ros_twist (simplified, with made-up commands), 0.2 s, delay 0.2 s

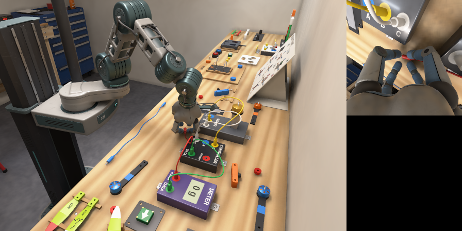R 530 13 26, -10 36 -93, -52 -81 -26, 27, tips 0 -23 157, 22 0 156, 0 22 156, -22 0 156. Base. Camera 677 -719 570, -22 81 -55, 96 26 1

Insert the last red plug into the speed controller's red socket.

twist: {linear: {x: 0.000, y: 0.001, z: -0.008}, angular: {x: 0.00, y: 0.00, z: 0.00}}
gripper: {position: 0.013}
thumb: {thumb_x: 0.000, thumb_y: 0.013, thumb_z: 0.000}
index: {index_x: -0.011, index_y: 0.000, index_z: -0.002}
middle: {middle_x: 0.000, middle_y: -0.009, middle_z: -0.005}
ring: {ring_x: 0.013, ring_y: 0.000, ring_z: -0.003}
cmd_vel: {linear: {x: 0.000, y: 0.000}, angular: {z: 0.00}}
